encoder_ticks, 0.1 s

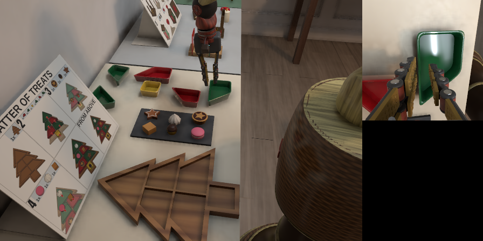R joints 27 34 29 89 -10 34 55, 510 -268 851, -14 -4 -99, -95 -29 14, 20. Torso joints 294. Camera 226 685 1481, 30 -70 -65, -92 -40 1
2350,2435,2382,3058,1937,2438,2670,20,294

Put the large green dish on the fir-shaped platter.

2351,2453,2390,3048,1929,2421,2682,20,294
